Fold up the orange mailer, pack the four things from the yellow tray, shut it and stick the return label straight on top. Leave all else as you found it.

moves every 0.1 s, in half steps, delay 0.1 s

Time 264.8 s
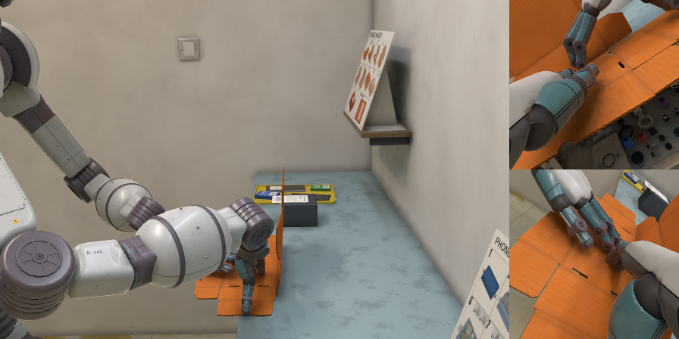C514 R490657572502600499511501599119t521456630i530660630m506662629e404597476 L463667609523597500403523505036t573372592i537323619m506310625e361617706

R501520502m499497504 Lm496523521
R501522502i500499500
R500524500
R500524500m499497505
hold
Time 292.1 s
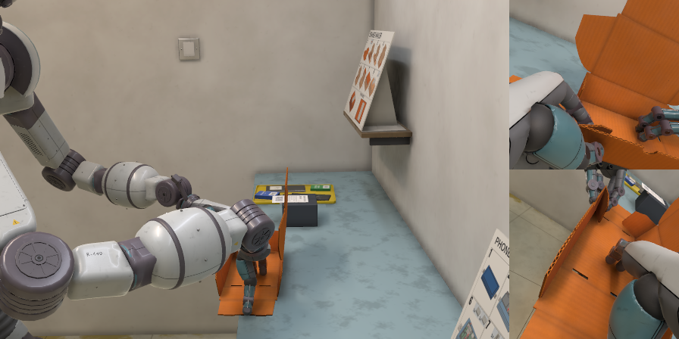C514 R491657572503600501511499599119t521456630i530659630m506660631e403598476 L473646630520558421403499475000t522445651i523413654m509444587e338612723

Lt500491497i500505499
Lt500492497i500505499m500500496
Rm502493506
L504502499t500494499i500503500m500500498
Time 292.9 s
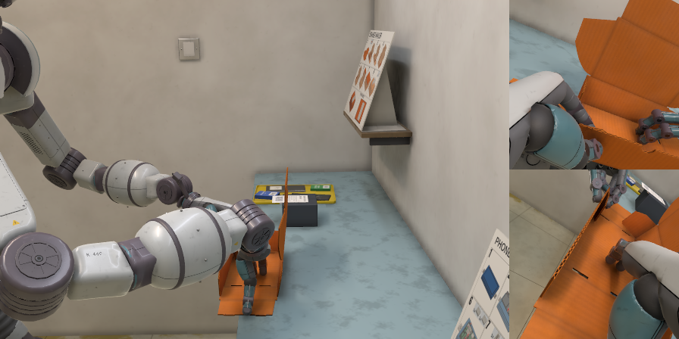C514 R490657572503600501511499599119t522456630i530659630m506661631e403598476 L474644632520558421403500475000t521444651i523416654m509444583e338611724

L522480575t501499499i500499500
L524470578504506502500t500501499i499497500
Rm501492506 L517464539518522509500t500511500i499492500m500501503e554426555
L504464485531540517500t499522502i499487501m500501506e582438532
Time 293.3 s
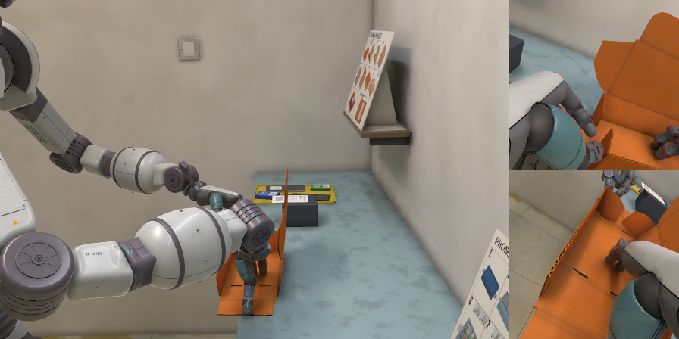C514 R490657572503600501511499599119t522456630i530659630m506661631e403598476 L478639645518559421402500478000t522446651i522413654m509444584e341600735

L493466444538550520500t499527502i499486501m500501506
L489468435541552521500t500523502i500488501m500501505
L488472429541552521500m499501503
Rt501500500 L488472429541552521500t500507500m499500502
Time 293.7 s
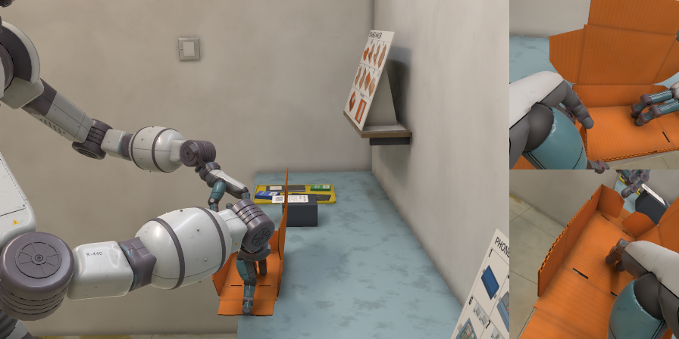C514 R490657572503600501511499599119t522455630i530659630m506661631e403598476 L474633635485578439401489510034t521476653i521396655m509446591e359590738

L487476427542554522500i500501500
L489486430539550522500m500500501
L496516447527536515500t500501500i500503500
L501550473516520509500
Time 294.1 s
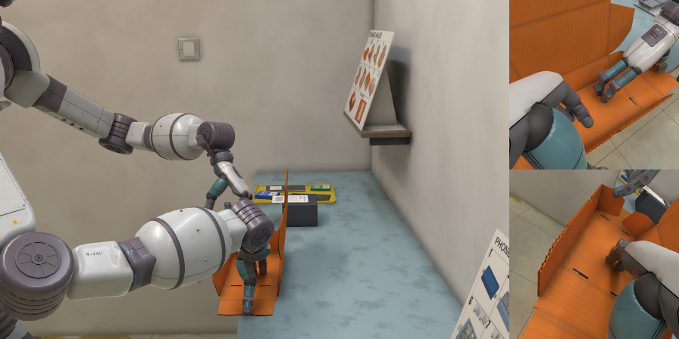C514 R490657572503600501511498599119t522455630i530659630m506660631e403598476 L470629623458586471412469537038t521480653i522396655m508446593e384584728

L503570491i500503500
L508570497i500503500
L514564500i500503500e502516484
L522552497i500503500
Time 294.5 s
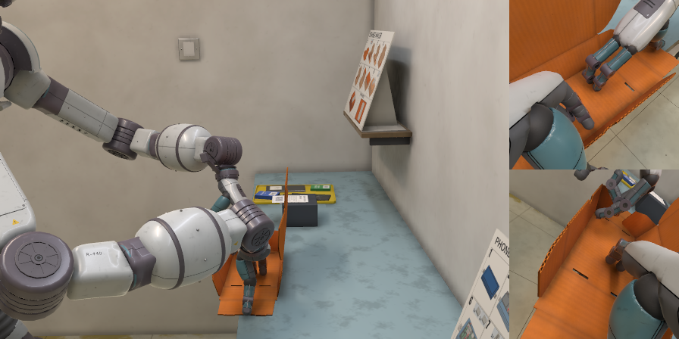C514 R490657572503600501511498599119t522455630i530659630m506660631e403598476 L470642621454586477415465541037t521480653i522400655m508446593e389588721

L532530498i500503500
Rt501501501m502492507 L535518498
L538508499i500502500
Rt500501501 L534506496
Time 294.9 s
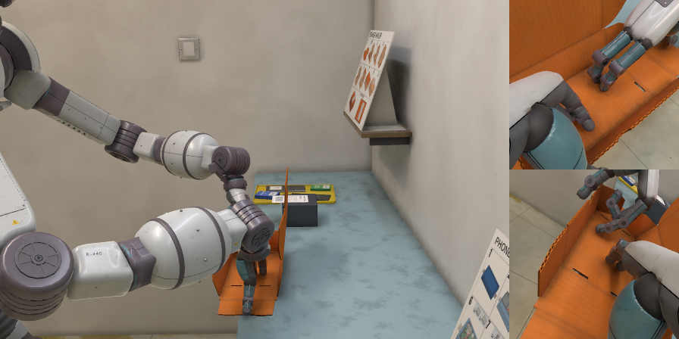C514 R490657572503600501511498599119t522455630i530659630m506661631e403598476 L476648620454586477415465541035t521480653i522403655m508446593e392589718

L523506499
hold
hold
Rm501492506 Lt500498500i499499499
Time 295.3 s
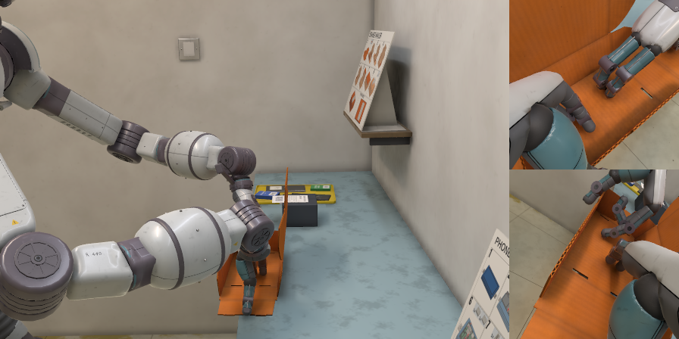C514 R490657572503600501512498599119t521455630i530659630m506661632e403598476 L480648620454586477415466540036t522481653i522405655m508446593e394589715

Rt501502501 L503506501
L503510501
L503514501t499498500i499499500
Rm502492505 L503518501
Lt499498500
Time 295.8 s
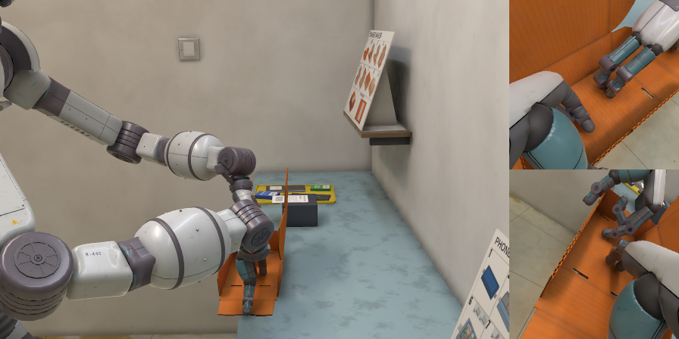C514 R490657572503600501511498599119t521456630i530659630m506661632e403598476 L480648620455586477415466540035t522481653i522406654m508446593e394589715

Rm502491505 Lt499498500i499496501
Rm502491506 L498516501
Rt501501500 Li498494501
Li498493501
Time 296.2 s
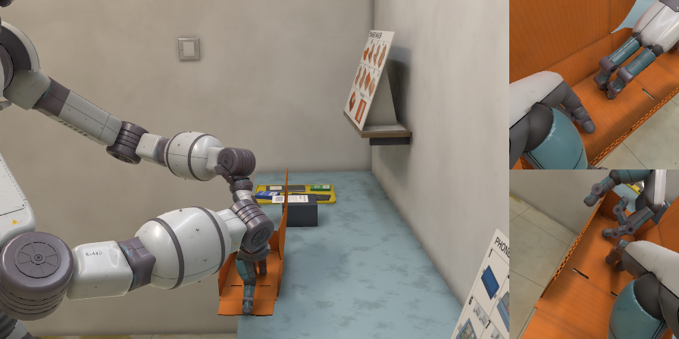C514 R490657572503600501512499599119t521456630i530659630m506661631e403598476 L480649620456586476415467541033t521480653i522407654m508446593e394590715

R496522498
R496502501486500505500t502500500 L498520501i498492501
R495476503 L498522501i498491501
R497442499486500505500m503491505 Li498490501
R501418487491500504500t500499499m501498501 Li498488501
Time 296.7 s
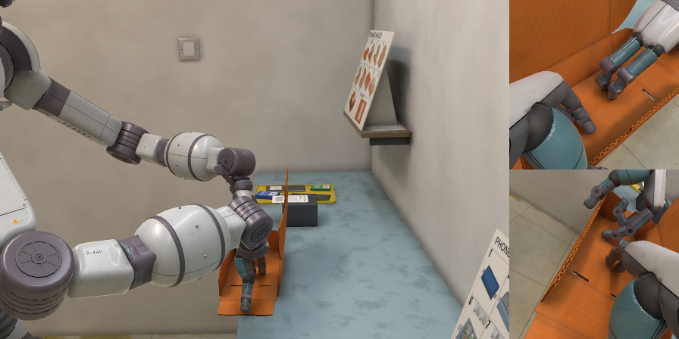C514 R489655572502600498512501599119t522456631i530659630m506656635e404597475 L480649620456587476415468541032t521480653i522409654m508446593e394590715

R499414462t499499499m499506496 Lt500499500i497487501
R495428436m498507495 L497520502i497486501
R494444412m499506496 Li497485501
R494462410m499503498 L496520501503500505500
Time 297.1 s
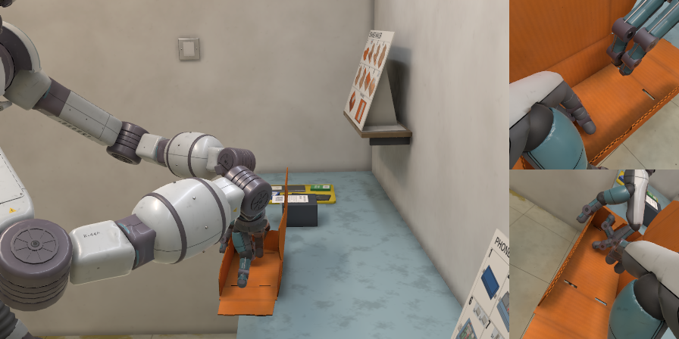C514 R488638565501600494512505599119t521456630i530659630m507658633e405590469 L480649620456587476415468541032t521480653i522408654m508446593e394590715

R498482441 Li496484500
Li496483500
Li497483500
Li497482500
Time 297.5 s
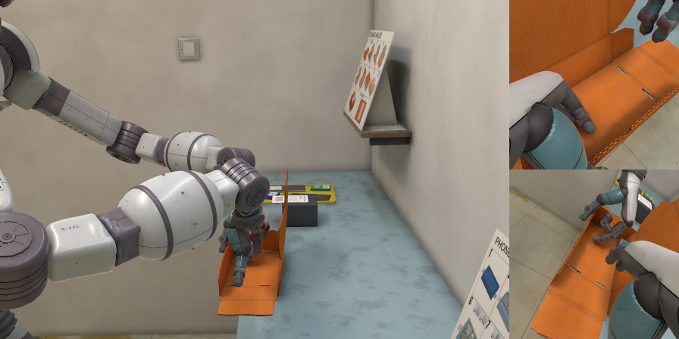C514 R487633553501600495512505599119t521456630i530659630m506660631e401584461 L480649620456587477415468541033t521480653i522407655m508446593e394590715

hold
Li496481500
R502504499 Lt501500500i496480499
hold
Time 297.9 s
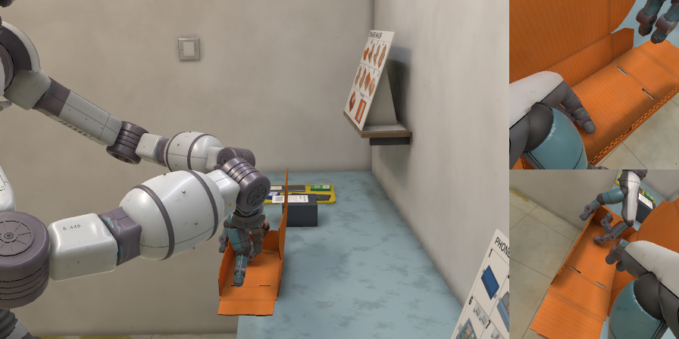C514 R487633553500600494512506599119t521456630i530659630m506660631e401584461 L480648620456587477415468541033t521480653i522407655m508446593e394590715

R503504498 Li496479499
R504504499
Li497478500
Lt500501500
R503504501t500501501i499499502m500498501 Lt499501500
